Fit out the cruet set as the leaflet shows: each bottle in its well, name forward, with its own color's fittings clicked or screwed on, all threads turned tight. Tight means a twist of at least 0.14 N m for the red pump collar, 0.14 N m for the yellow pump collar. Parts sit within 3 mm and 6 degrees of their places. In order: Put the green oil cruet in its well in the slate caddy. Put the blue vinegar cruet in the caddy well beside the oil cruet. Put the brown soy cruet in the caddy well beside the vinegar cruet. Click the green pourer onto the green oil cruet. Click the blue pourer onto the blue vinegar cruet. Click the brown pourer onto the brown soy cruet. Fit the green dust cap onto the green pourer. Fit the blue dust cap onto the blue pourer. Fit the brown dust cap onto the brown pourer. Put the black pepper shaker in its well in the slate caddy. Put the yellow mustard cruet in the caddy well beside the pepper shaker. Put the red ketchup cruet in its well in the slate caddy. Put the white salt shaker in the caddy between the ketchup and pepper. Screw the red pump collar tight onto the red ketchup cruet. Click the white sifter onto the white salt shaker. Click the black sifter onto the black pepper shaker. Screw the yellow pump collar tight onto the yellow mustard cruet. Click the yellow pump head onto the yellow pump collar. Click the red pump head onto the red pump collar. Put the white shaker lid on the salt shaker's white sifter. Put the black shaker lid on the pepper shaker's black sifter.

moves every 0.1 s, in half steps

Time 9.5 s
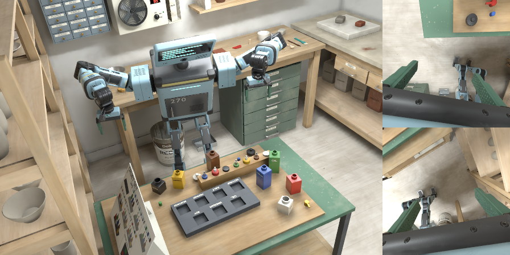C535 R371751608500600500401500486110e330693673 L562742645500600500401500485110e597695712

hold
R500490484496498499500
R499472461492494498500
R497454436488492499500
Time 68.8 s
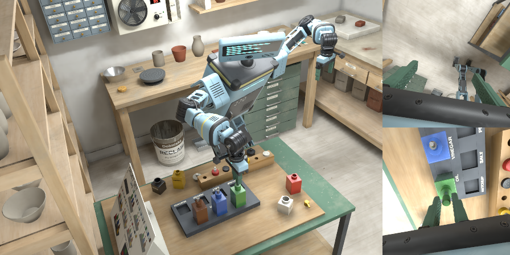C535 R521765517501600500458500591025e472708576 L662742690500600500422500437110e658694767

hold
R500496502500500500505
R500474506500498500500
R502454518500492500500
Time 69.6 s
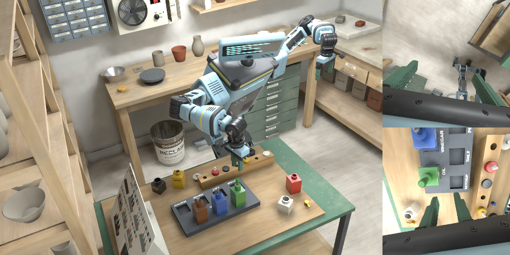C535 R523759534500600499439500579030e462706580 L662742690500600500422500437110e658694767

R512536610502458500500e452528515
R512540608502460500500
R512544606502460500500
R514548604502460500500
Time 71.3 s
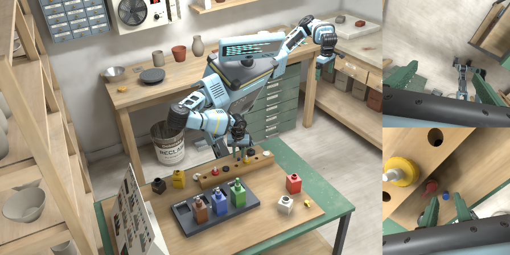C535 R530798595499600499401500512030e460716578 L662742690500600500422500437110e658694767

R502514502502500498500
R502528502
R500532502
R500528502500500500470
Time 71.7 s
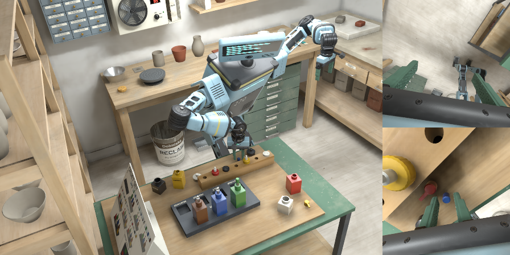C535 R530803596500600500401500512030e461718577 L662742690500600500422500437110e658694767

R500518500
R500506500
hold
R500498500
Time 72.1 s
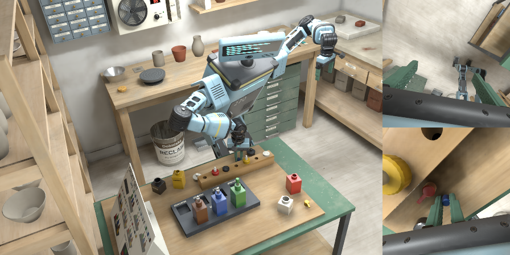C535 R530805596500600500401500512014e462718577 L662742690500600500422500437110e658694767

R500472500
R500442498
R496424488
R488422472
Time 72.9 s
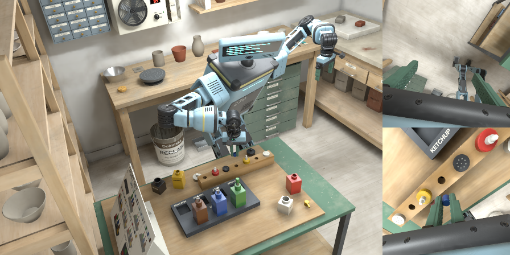C535 R523779575501600501401501511014e447719585 L661742690500600500422500437110e658695767

R462452395
R462454393
R462456391
R462458389498498502500
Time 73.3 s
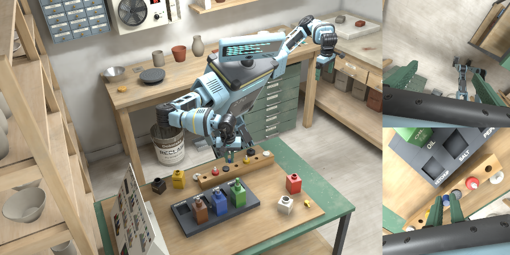C535 R515769553501600501401501510014e445719587 L662742690500600500422500437110e658695767

R464462391
R464464389e532478483
R462468389
R462470389500498502500
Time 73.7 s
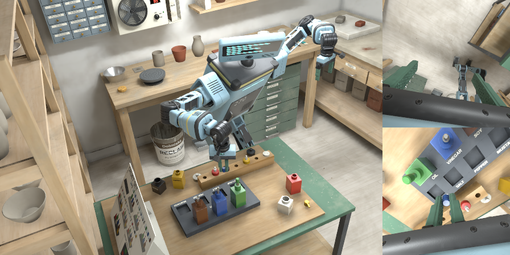C535 R507761529501600501400501509014e451714584 L662742690500600500422500437110e658694767

R464474391
R468478397
R473496420
R483516446
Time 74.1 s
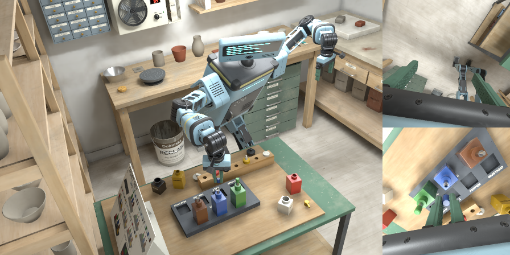C535 R501758510501600502400500509014e465709578 L662742690500600500422500437110e658694766

R490518470
R496508488
R500502496498500500500
hold
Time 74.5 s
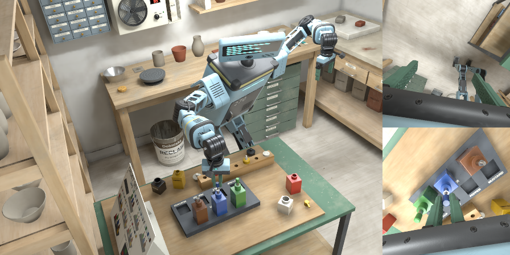C535 R500760507500600500400500509014e468710577 L662742690500600500422500437110e658694766

R500502500
R500506498498500500500
R500512498
R500516498
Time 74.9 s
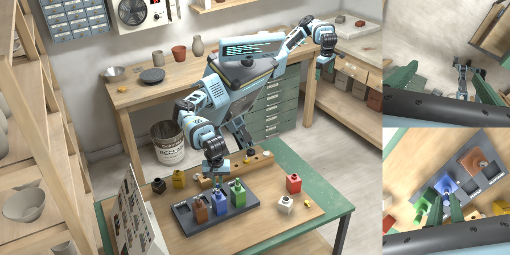C535 R500762507500600500400500509014e467710577 L662742690500600500422500437110e658694767

R500516498
R500516500
R500520500
R500522500
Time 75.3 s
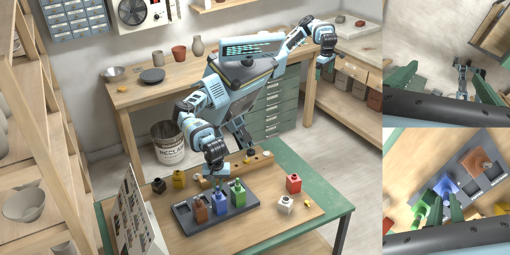C535 R500765507500600500400501509014e467712576 L662742690500600500422500437110e658694767

R500520500
R500520498
R500520498500500500500
hold
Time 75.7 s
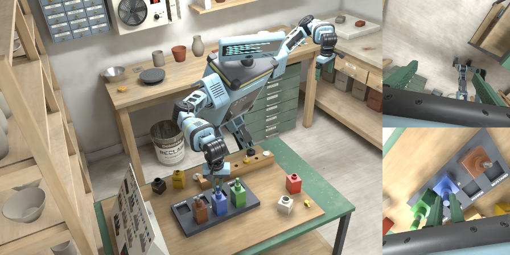C535 R500766507500600498400500509014e466712576 L662742691500600500422500437110e658694766

hold
R498506498
R498492498
R500490498
hold
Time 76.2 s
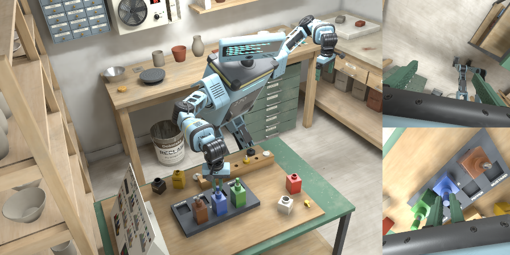C535 R500765506501600499400501509014e466712576 L662742690500600500422500437110e658695767

hold
hold
hold
R500500500
R500502500500500500511
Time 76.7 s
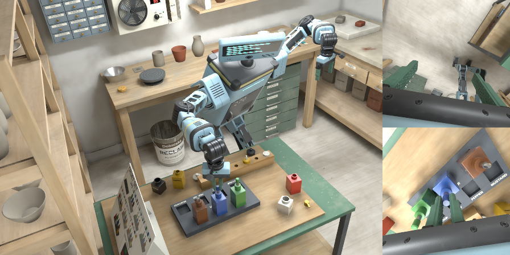C535 R500765507500600499400501509014e466712577 L662742690500600500422500437110e658694767

R500502500
hold
hold
R498498502500500500504
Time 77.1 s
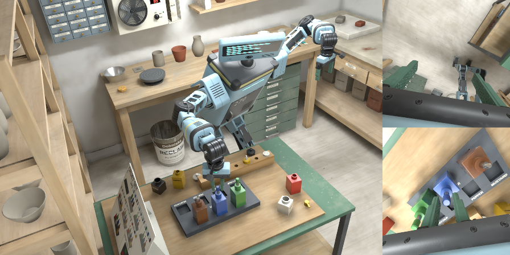C535 R500765507500600499400501509025e467712576 L662742690500600500422500437110e658694767

R494472506
R484450514498500500500
R451462539494500502500
R417494565492502502500
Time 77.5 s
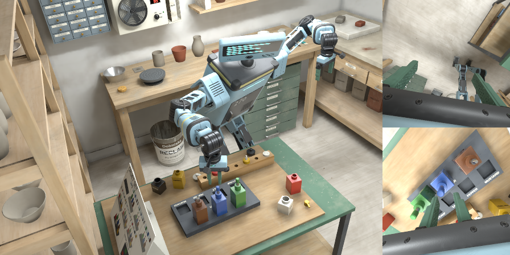C535 R495758511500600497400500509029e459710580 L662742690500600500422500437110e658694767

R403514574492502500500
R403522572492500500500
R401526568490500502500
R399528562490500502500e437634559
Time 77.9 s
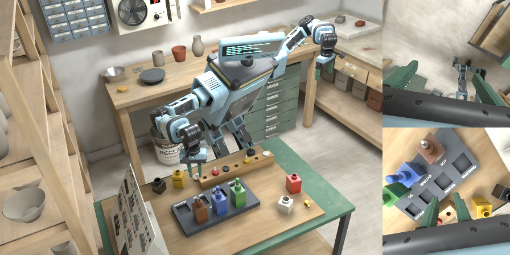C535 R474761526500599489400501509029e435731594 L661742690500600500422500437110e658695767

R393530558492500502500e457624561
R387532554492502504500e465600567
R387532548492502502500e465568573
R383532542492502504500e459538585
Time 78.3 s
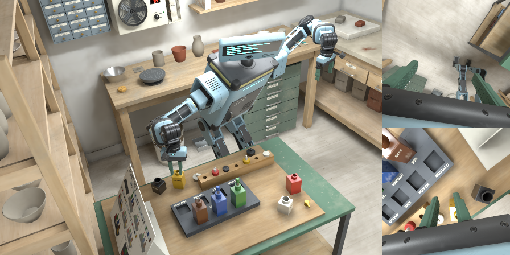C535 R452767537499598481400501510029e427753609 L662742690500600500422500437110e658694767

R379534532490502504500e457512589
R380534526488500504500e459496589
R380534520490500502500e471498574
R380534514490502502500
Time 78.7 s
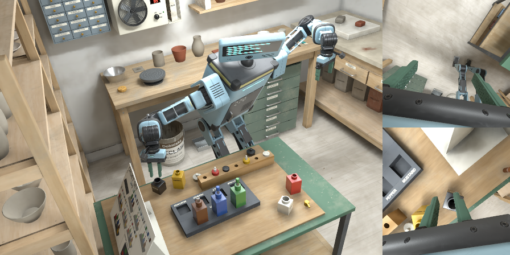C535 R426775543498596473400501510029e418755627 L662742690500600500422500437110e658695767

R384538506488502502500
R382540502488502502500
R382542496490500502500
R384542490490500502500
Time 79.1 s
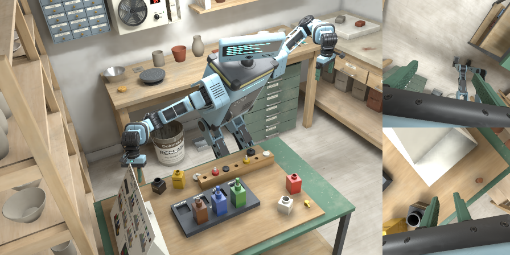C535 R401783543497594466401501511029e418758633 L662742690500600500422500437110e658695767

R388542486490502504500
R400544484492502504500
R432548489494500502500
R466546493496500502500
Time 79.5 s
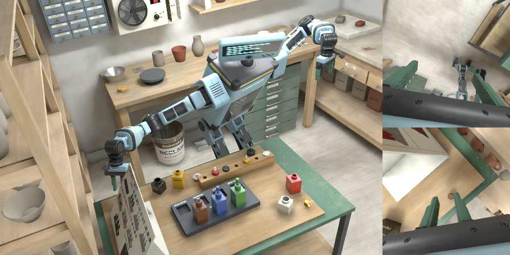C535 R380793540496592460401500511029e419758628 L661742690500600500422500437110e658695767

R486530498
hold
hold
hold
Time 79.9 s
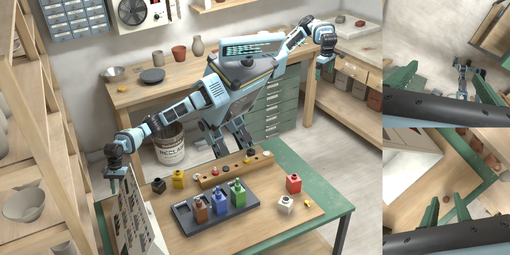C535 R378796540495591460401500511029e419759628 L662742690500600500422500437110e658695767

R504516496
R506530494
R504534496
R500530500500500498470
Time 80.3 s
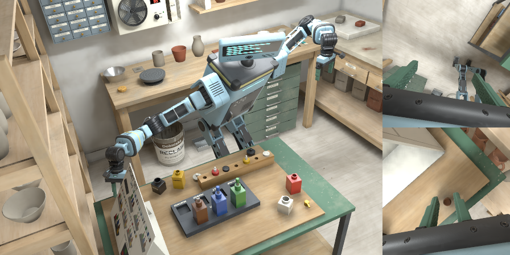C535 R379802539495591460401500511029e420761628 L662742690500600500422500437110e658695766

R500518502
hold
hold
R500494500
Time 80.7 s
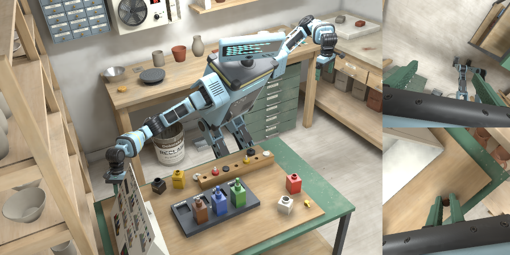C535 R379804539496591460401500511015e420761628 L662742690500600500422500437110e658695766

R500468498
R502438498
R514422500e490472506
R532420503
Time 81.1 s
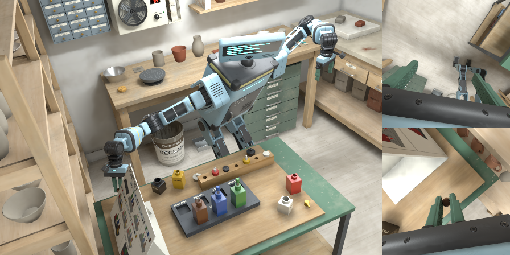C535 R381790539495591460401500511015e419758628 L662742690500600500422500437110e658695766

R568430501
R602444502500500500500
R618454500
R622456496
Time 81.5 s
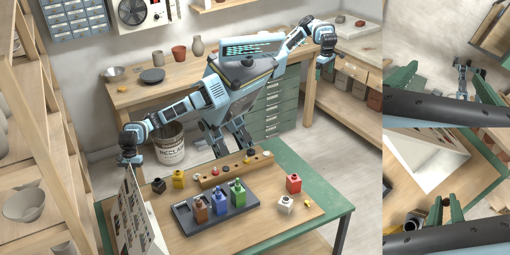C535 R403778540495591459401499512015e418758632 L662742690500600500422500437110e658694766

R620456486500498498500
R622458478
R621460468e507476456
R619460460e509464444
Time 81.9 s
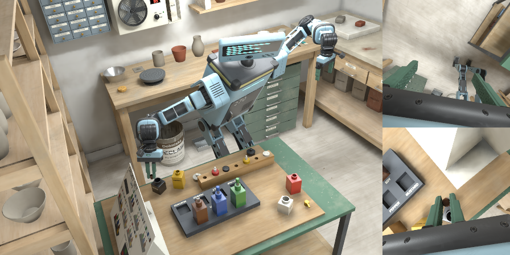C535 R428769535495591459401500511015e419756626 L662742690500600500422500437110e658694766

R615462452e515458434
R613464444500498500500e521452428
R609466434
R601470428500498500500
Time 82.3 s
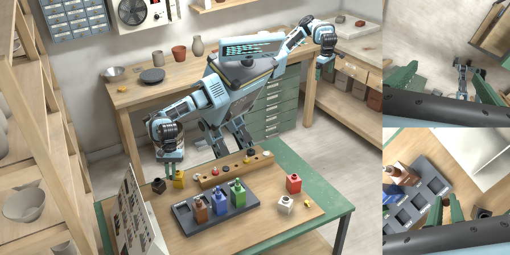C535 R452762523496591460401500510015e424745610 L662742690500600500422500437110e658694766

R595470420
R591474413
R587476409
R579482409498498500500
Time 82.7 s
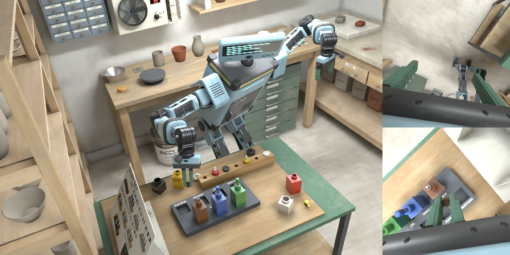C535 R472756504496592460400500510015e436730593 L662742690500600500422500437110e658694766

R559502427
R537518453
R514518478
R502506494
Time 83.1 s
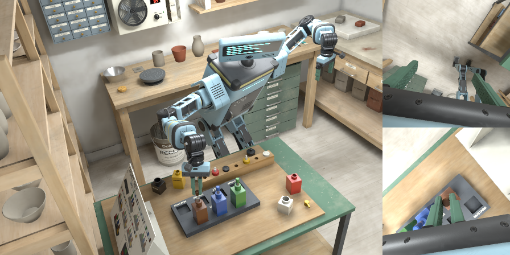C535 R479759495496591460400500509015e446723585 L662742690500600500422500437110e658694766

hold
hold
R500508500
R500516502
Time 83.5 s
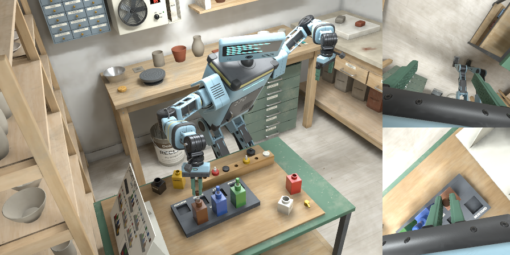C535 R479760495496591460400500509015e446724585 L662742690500600500422500437110e658694767

R500518502
R500516500
R500520500
R500522500
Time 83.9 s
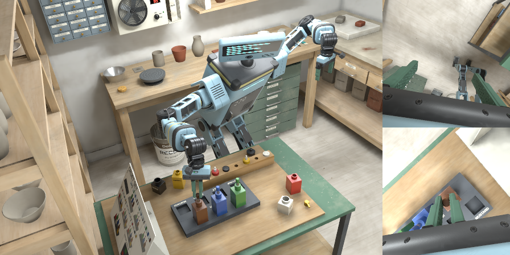C535 R479764496496591460400500509015e446725585 L662742690500600500422500437110e658694767

R500522500
R500520500
R498520500
hold
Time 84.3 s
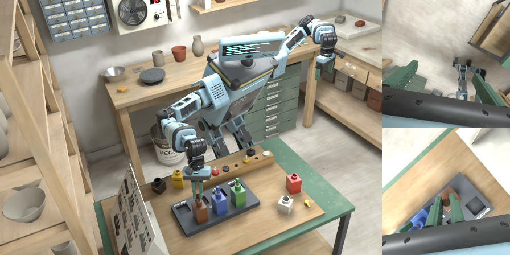C535 R479765496497591459400500509015e445725586 L662742691500600500422500437110e658694767

hold
R498504498
R498492498
R500488498
hold
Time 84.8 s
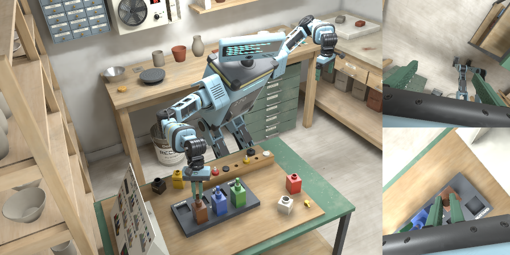C535 R479764495497592460400500509015e446725585 L662742690500600500422500437110e658695767

hold
hold
hold
R500502500
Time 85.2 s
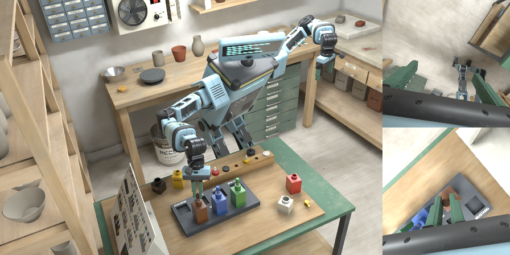C535 R479764495497591460400500509015e446725585 L662742690500600500422500437110e658694767

R500504500500500500511
R500504500
hold
hold
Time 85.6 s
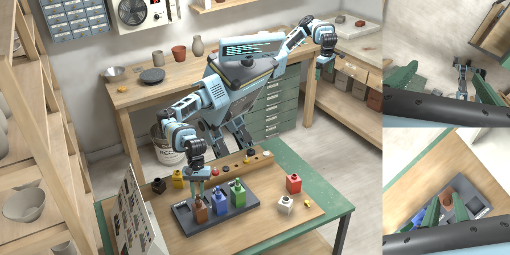C535 R479764495497591460400500509026e446725585 L662742690500600500422500437110e658694767

R498496500
R496474504500498500500e498502500
R490452512502494500540e494500506
R465466539508478500500e470512522
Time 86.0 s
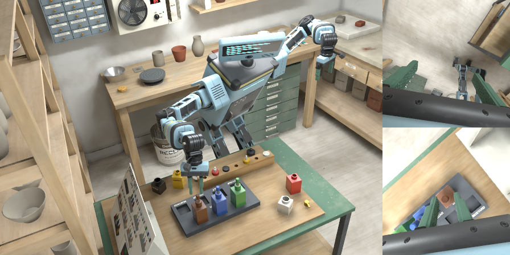C535 R478758497498592461400500505038e445725586 L662742690500600500422500437110e658694767

R441490567514462500500
R423512583520454500500
R421524587520452502500
R423532587520454504500
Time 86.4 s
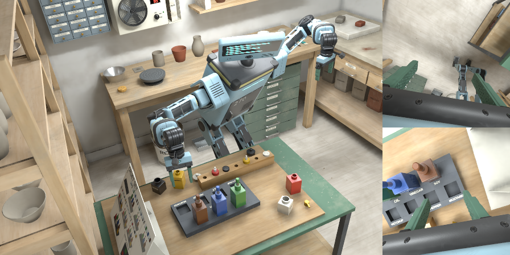C535 R461760515507596473404500472066e433733596 L661742690500600500422500437110e658694767

R425536585518454506500
R423540585518452508500
R423544583518454508500
R423548583518456510500e471536554
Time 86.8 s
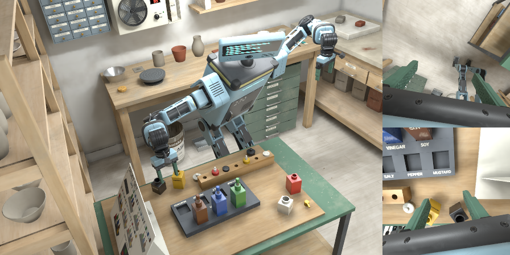C535 R445769532508599488419500441066e425743607 L662742690500600500422500437110e658694767

R423550581516456510500e471530560
R425550577514458512500e469514566
R433550569510462512500e469496566
R451548549508472508500e477492554
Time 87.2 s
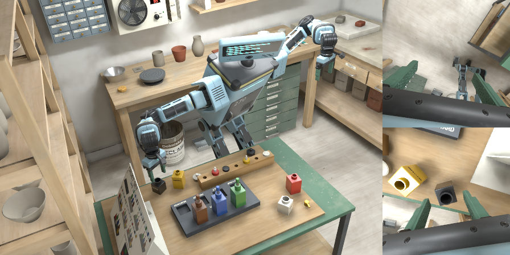C535 R429780548501600498440499420066e419747621 L661742690500600500422500437110e658695767

R472544526504484504500
R488528510502494502500
hold
hold
R500500500
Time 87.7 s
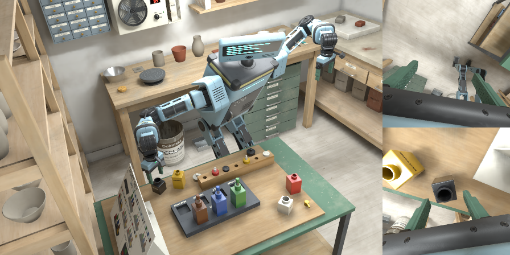C535 R427785550500600499444500417066e417747625 L662742690500600500422500437110e658694766

R502504500
R504518502
R504532502502498502500
R502540502
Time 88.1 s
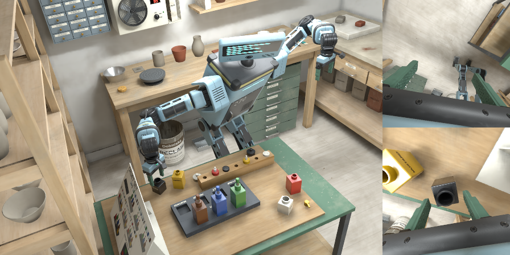C535 R428790550499600500444500417066e417747626 L662742690500600500422500437110e658694766

R502542500500500500500
R500540500
R500534500500500500460
R500520500500500500460
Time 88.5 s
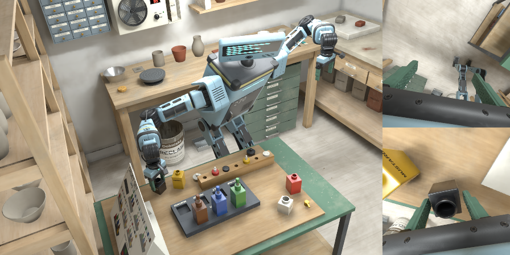C535 R428798550499600500444500417057e417749626 L662742690500600500422500437110e658694766

R500508500500500500460
R500500500500500500460
R500496500500500500490
R500472500500500500490
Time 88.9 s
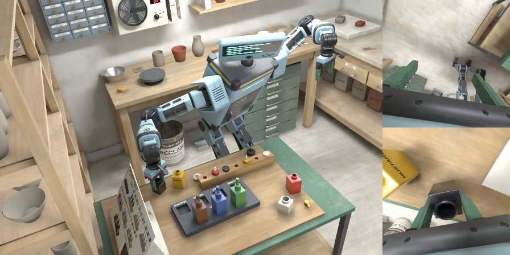C535 R428797550500600500444500417051e417749626 L661742690500600500422500437110e658694767

R502444500500502500490
R512424494500510500500
R522420488500522500500
R544428475500548500500e509462462
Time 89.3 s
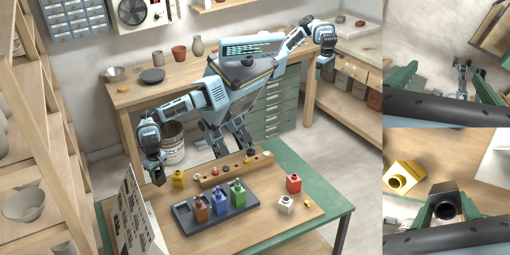C535 R431781549500600500434500425051e418747623 L662742690500600500422500437110e658694767

R565440463500572500500e515458450
R575454459500584502500e523470442
R575468459498586502500e527480442
R575486457498586500500e527480448
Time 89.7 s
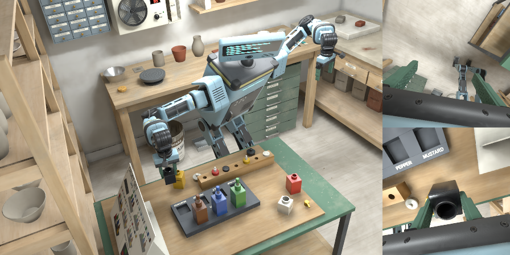C535 R447773540499600500403499477051e422740612 L662742690500600500422500437110e658694767

R575504457500586500500
R575516459500586500500
R575520459498586500500
R573524459498586500500
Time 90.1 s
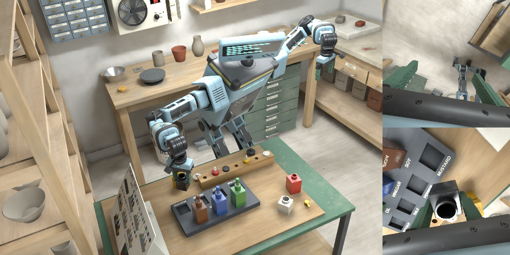C535 R463776531500600500408500540051e429736601 L662742690500600500422500437110e658694766

R573528457498588502500
R573532459498586502500
R571536461498582500500
R552542471498562500500
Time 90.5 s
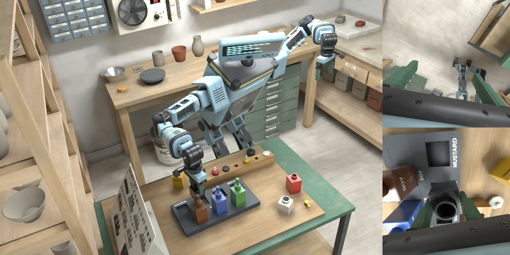C535 R478784523499600501448499585051e439732590 L662742690500600500422500437110e658694767

R530542482498538500500
R512526494498518500500
hold
R500498500
